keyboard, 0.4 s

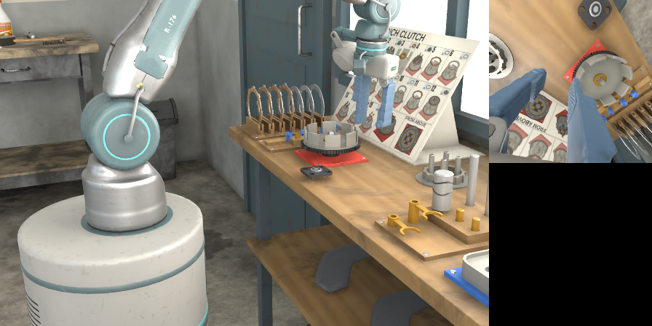R 252 339 1320, -6 99 9, -71 -11 70, 42. Base. Camera 437, -1 31 95, 100 3 0

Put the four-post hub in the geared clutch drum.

> d73 f8 s68 k2 q14 l3
